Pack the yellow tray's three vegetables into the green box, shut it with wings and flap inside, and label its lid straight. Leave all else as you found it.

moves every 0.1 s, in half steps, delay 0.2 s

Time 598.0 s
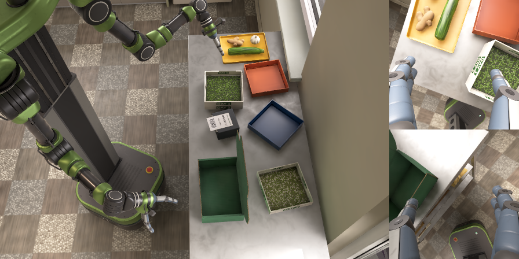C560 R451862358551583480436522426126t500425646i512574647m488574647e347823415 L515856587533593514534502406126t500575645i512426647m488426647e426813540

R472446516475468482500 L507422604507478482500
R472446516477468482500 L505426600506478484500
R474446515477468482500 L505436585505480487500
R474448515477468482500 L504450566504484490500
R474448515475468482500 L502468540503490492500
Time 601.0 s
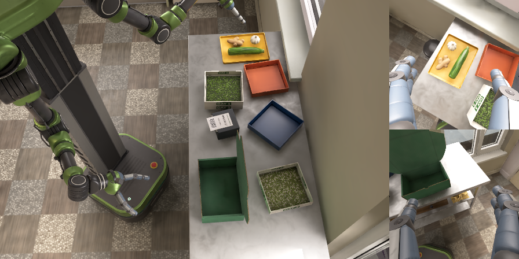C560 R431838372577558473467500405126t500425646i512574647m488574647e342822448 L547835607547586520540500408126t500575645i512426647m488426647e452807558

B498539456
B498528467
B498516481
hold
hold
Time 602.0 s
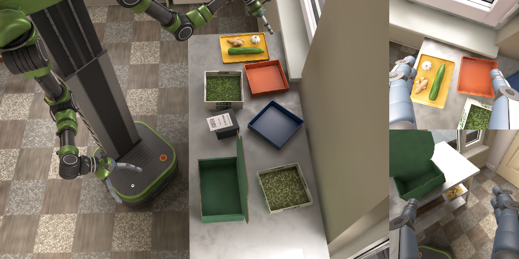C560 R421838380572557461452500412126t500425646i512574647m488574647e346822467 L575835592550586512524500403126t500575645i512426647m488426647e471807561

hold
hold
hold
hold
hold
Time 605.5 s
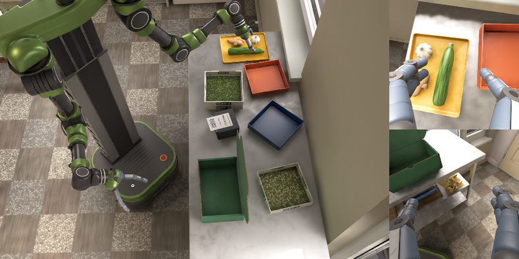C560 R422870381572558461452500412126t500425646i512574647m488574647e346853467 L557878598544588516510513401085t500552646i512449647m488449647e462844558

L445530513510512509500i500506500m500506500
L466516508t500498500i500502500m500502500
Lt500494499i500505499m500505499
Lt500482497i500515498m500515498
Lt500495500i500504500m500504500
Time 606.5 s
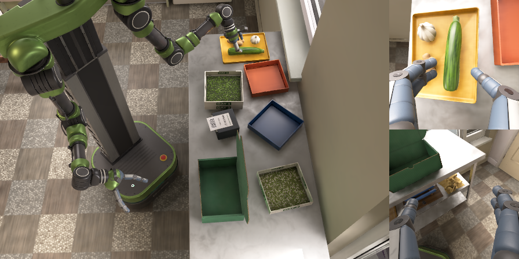C560 R422870381572558461452500412126t500425646i512574647m488574647e346853467 L547884601540589519501520402062t500540645i512461647m488461647e456847556

L506520504502500499500
L514538507
L520552511
L523560514
L526562515500502500500
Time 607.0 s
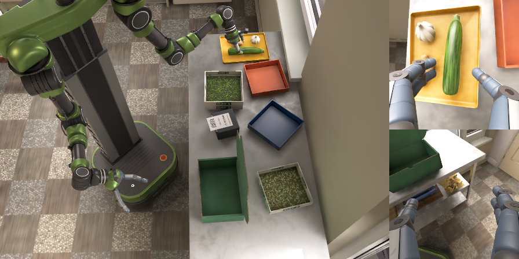C560 R422870381572558461452500412126t500425646i512574647m488574647e346853467 L549890602541589519501521402062t500540645i512461647m488461647e457846557

L523558512
L520548511
L514536507
L509524505
L503512503
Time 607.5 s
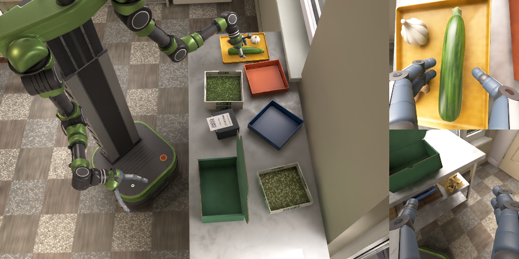C560 R422870381572558461452500412126t500425646i512574647m488574647e346853467 L554902604540590519500521402062t500541645i512461647m488461647e462844560

hold
hold
L498504501
hold
hold
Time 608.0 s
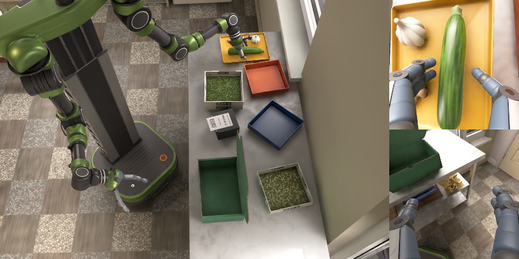C560 R422870381572557461452500412126t500425646i512574647m488574647e346853467 L555903605541589519500520402062t500540645i512461647m488461647e463843561

Lt500501501
Lt500502501
Lt500500501i500501500m500501500
Lt500495500i500505500m500505500
hold
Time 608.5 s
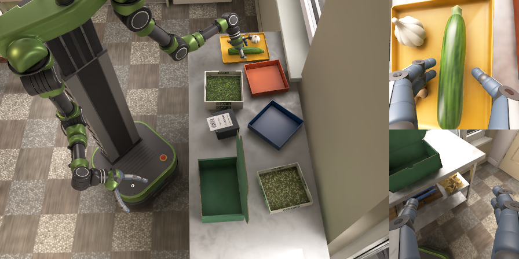C560 R422870381572557461452500412126t500425646i512574647m488574647e346853467 L555903605541589518500520402062t500540646i512461647m488461647e463843561

Lt500495500i500505500m500505500
Lt500495500i500505500m500505500
Lt500495500i500505500m500505500
Lt500495500i500505500m500505500
Lt500495500i500505500m500506500
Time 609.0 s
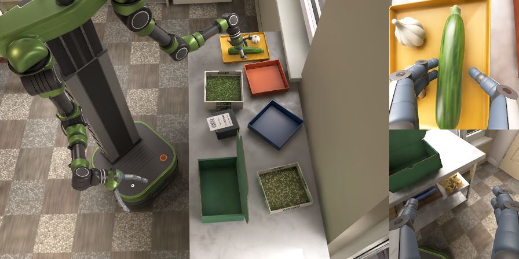C560 R422870381572558461452500412126t500425646i512574647m488574647e346853467 L555903605541589519500520402047t500533645i512468647m488468647e463843561

Lt500495500i500506500m500506500
Lt500495500i500506500m500506500
Lt500499500i500506500m500506500
Lt500496499i500503499m500503499
Lt500488496i500508497m500508497
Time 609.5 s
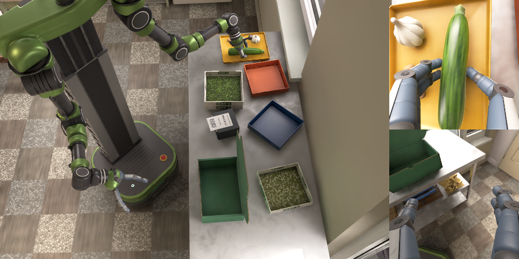C560 R422870381572558461452500412126t500425646i512574647m488574647e346853467 L555903605541589519500521402038t500529646i512474647m488474647e463843561

Lt500481494i500513496m500513496
Lt500483495m500512496
L498494501t500488497i500510497m500510497
L498488501
L498472501
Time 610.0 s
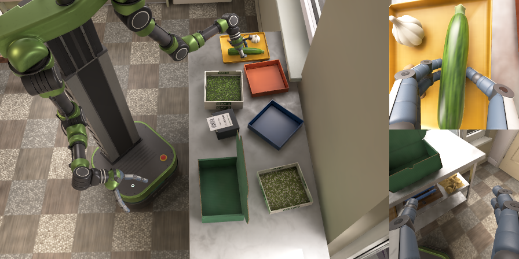C560 R422870381572558461452500412126t500425646i512574647m488574647e346853467 L555904605541589519500521402035t500527644i512474646m488475646e463843561

L498452501
L497430499
L496414500
L496412500t500486496i500512497m500511497
L497424499t500484495i500513496m500513496
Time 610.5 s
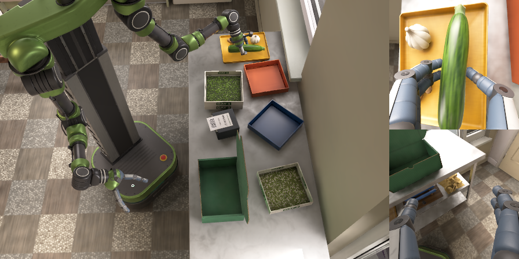C560 R422870381572558461452500412126t500425646i512574647m488574647e346853467 L555892605541589519500521402035t500527644i512474646m488475646e462843560

L497446499t500482495i500515496m500514496
hold
hold
hold
L498496501
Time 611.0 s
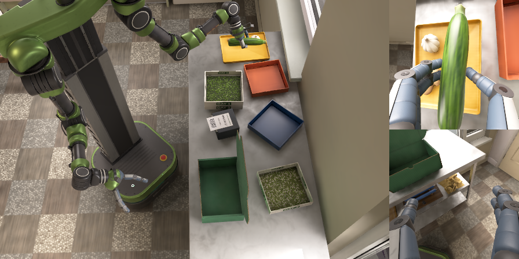C560 R422870381572558461452500412126t500425646i512574647m488574647e346853467 L555884605540589519500521402035t500526644i512474646m488475646e463843561

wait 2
L497496497
L492488486502502499500
L486476471502506499500
L477458445504512498500
L466444419503516497500
L460432400505518491500
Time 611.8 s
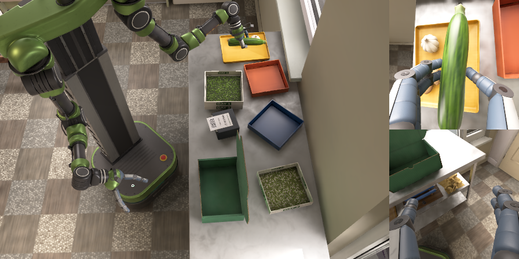C560 R422870381572558461452500412126t500425646i512574647m488574647e346853467 L554882602541589519498522402035t500526645i512474646m488475646e461844559

L453428389505516487500
L450436382506516484500
L448450377505516485500
L448470372503520486500
L447484368502522490500
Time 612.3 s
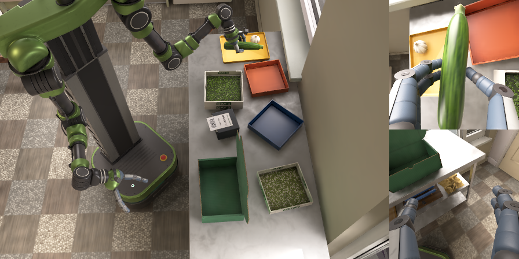C560 R422870381572558461452500412126t500425646i512574647m488574647e346853467 L546869581550585518489526404035t500526645i512474646m488475646e449851547

L446494367501524493500
L445496365502524495500
L445498365501526497500
L446498367502528499500
L446498367501530502500
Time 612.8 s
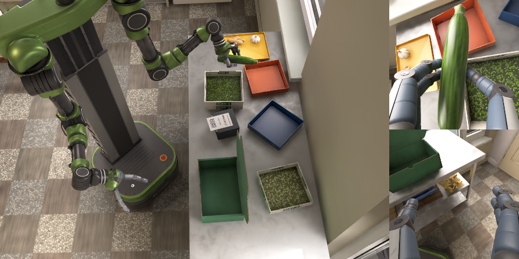C560 R422870381572558461452500412126t500425646i512574647m488574647e346853467 L535866553557581511476530408035t500526645i512474646m488475646e433854536

L446498367502530504500
L448498366504532505500
L448500366505532507500
L448500366505532507500
L448498366505532507500
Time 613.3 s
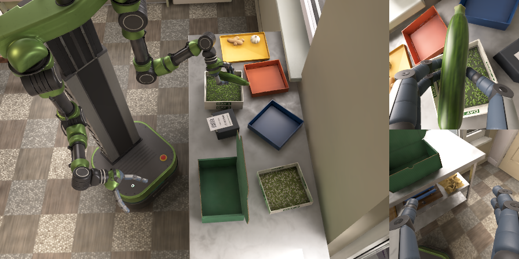C560 R422870381572558461452500412126t500425646i512574647m488574647e346853467 L525866524557582501456531416035t500526645i512474646m488475646e424854534

L448498366506532508500
L448498366508532508500
L447498364507532506500
L447498364506532504500
L447498364503530503500
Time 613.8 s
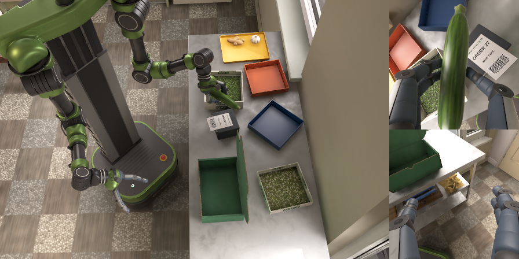C560 R422870381572558461452500412126t500425646i512574647m488574647e346853467 L513866493552585493435533431035t500526645i512474646m488475646e425854535

L449498365503528501500
L453498363502528499500
L460500365501526497500
L479502363501526497500
L499504364501526497500
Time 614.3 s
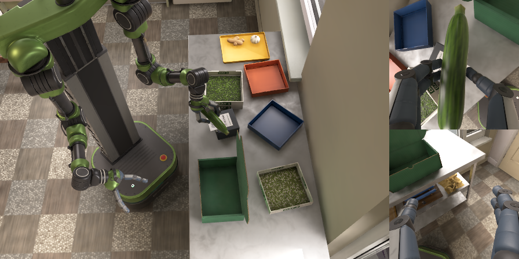C560 R422870381572558461452500412126t500425646i512574647m488574647e346853467 L504866467550586486424535445035t500526645i512474646m488475646e432854531

L520506361501528497500
L533508362501528497500
L540508364501528497500
L545508364500526496500
L543510367498526496500
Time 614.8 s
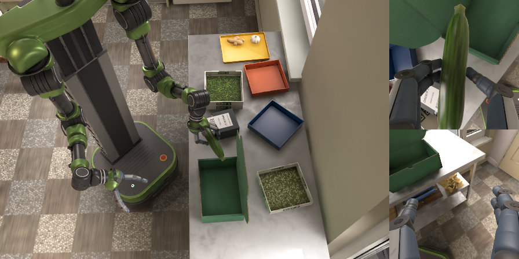C560 R422870380572558461452500412126t500425646i512574647m488574647e346853467 L506868438548585478416537461035t500526645i512474646m488475646e444850514

L543514371498526496500
L541526381498526496500
L537540393500524496500
L533556414501520497500
L527570436499516498500
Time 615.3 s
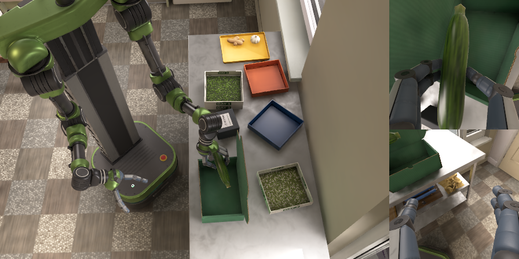C560 R422870380572558461452500412126t500425646i512574647m488574647e346853468 L515873408545584469411540479035t500526645i512474646m488475646e456841496

L523582462499512498500
L520590481
L516590496
L514584503
L509570505
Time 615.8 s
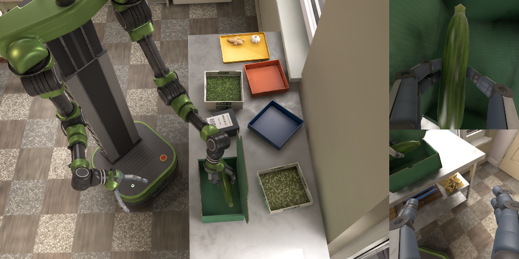C560 R422870380572558461452500412126t500425646i512574647m488574647e346853468 L520888399543584466410541487035t500526645i512474646m488475646e460836490

L504556505
L502538504
L499524503
hold
hold
